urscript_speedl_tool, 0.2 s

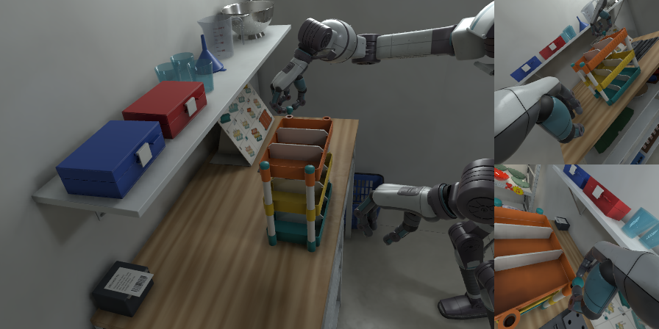R 74 566 1144, 0 100 1, -93 0 -37, 10, tips 24 36 133, 27 77 135, 9 56 78. L 222 611 600, -23 97 11, 76 25 -61, 20, tips 22 -38 153, 34 -78 154, 9 -78 154. Base. Camera 883, -6 55 83, 99 12 0

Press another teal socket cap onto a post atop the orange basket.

speedl(in_tool([0.003, 0.000, 0.032, 0.04, 0.03, 0.01]), a=5) # right
rq_move(255) # right
set_thumb([0.000, 0.000, 0.000]) # right
set_index([0.000, 0.000, 0.000]) # right
set_middle([0.000, 0.000, 0.000]) # right
speedl(in_tool([0.000, 0.000, 0.000, 0.00, 0.00, 0.00]), a=5) # left
rq_move(211) # left
set_thumb([0.000, 0.000, 0.000]) # left
set_index([0.000, 0.000, 0.000]) # left
set_middle([0.000, 0.000, 0.000]) # left
set_base([0.000, 0.000, 0.00])
